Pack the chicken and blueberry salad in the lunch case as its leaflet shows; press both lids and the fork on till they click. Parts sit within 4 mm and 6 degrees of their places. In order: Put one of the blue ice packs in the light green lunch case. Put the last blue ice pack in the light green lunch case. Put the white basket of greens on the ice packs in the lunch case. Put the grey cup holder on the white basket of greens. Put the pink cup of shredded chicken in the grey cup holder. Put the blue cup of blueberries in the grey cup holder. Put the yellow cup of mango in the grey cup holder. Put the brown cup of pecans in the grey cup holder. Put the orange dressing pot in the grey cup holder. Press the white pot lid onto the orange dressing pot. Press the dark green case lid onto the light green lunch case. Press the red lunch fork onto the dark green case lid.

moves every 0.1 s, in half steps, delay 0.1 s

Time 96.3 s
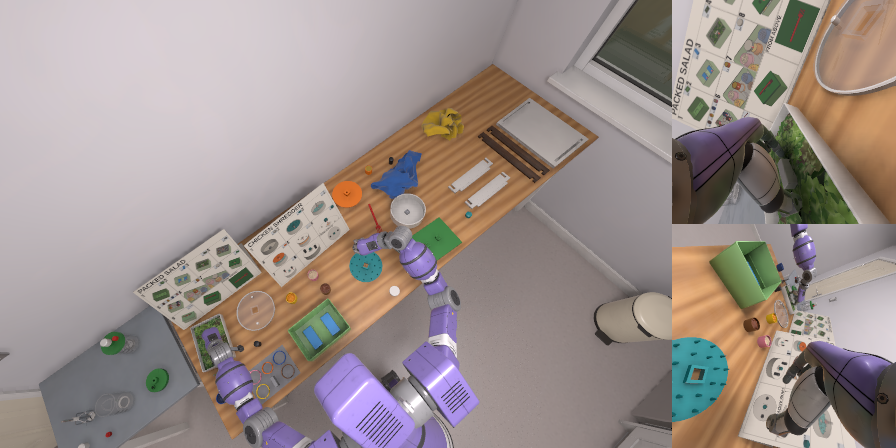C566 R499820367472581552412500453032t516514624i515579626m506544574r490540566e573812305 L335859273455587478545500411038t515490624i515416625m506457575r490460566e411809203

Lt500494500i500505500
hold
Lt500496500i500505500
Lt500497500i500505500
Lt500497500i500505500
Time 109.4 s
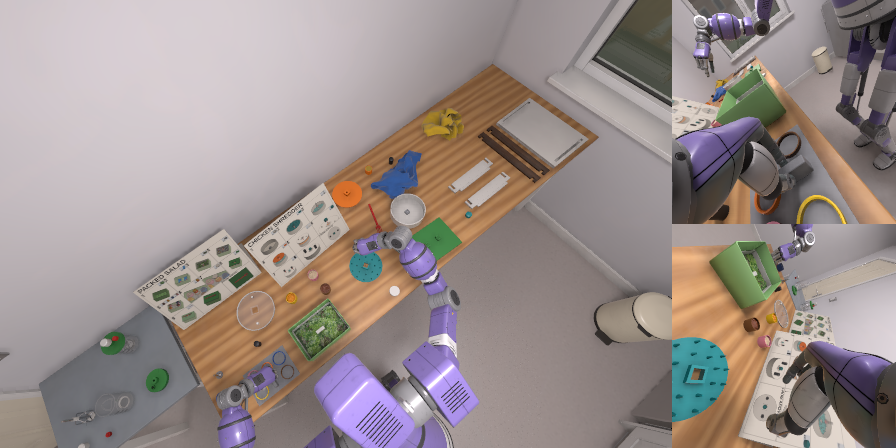C566 R499820367472581552412500453032t516514624i515579626m506544574r490540566e573812305 L404857237499600499421499439000t516465623i516443625m506456570r490460562e411806158

L510432508502500500500
L518420514t505462479i508539475m500500497r500499497
L528418520
L536424528502500502500m500500497r500499498
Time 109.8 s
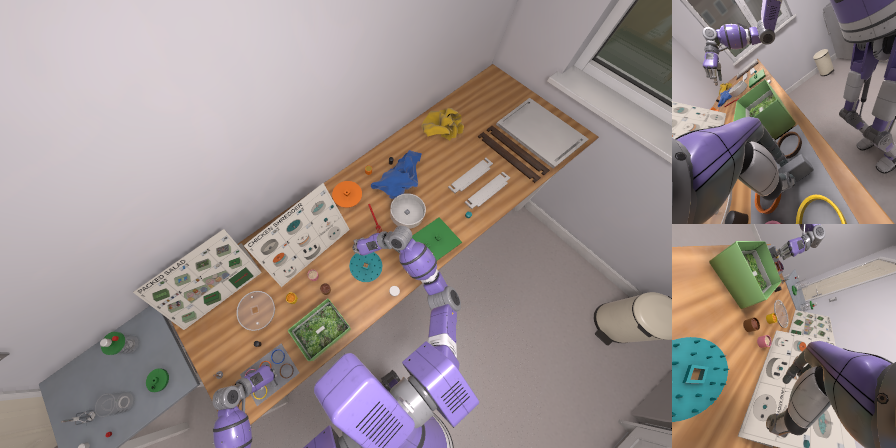C566 R499820367472581552412500453032t516514624i515579626m506544574r490540566e573812305 L406843239499600500421500439000t516464623i516442625m506456567r490459559e409801158

L546432538
L552440544
L558452548m500499498r500499499
L562464551502500500500
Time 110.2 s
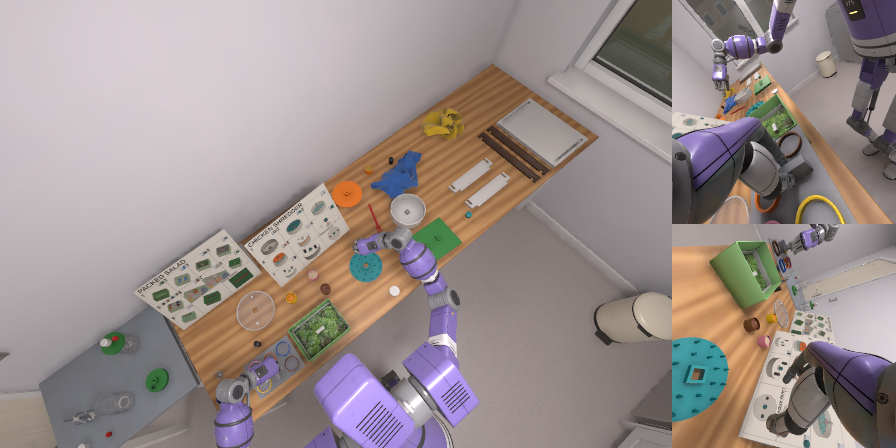C566 R499820367473581552411500453032t516514624i515579626m506544574r490540566e573812305 L415828246498600501421499439000t515464623i516442625m506456564r490459557e407801165

L566472555
L568480555502500500500
L570488557502500500500
L570496559
